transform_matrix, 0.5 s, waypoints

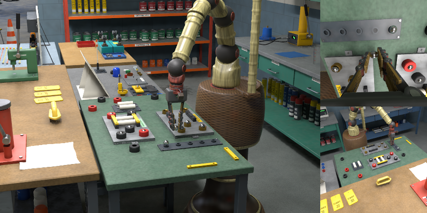R 476 392 76, 0 0 -100, 100 -5 0, 24. Base. Camera 1176 2330 832, -29 -91 -31, -95 31 0
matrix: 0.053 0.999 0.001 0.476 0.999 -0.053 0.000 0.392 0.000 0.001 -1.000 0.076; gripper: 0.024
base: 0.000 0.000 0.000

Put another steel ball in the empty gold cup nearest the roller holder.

matrix: 0.053 0.999 -0.001 0.439 0.999 -0.053 -0.006 0.200 -0.006 -0.001 -1.000 0.081; gripper: 0.019
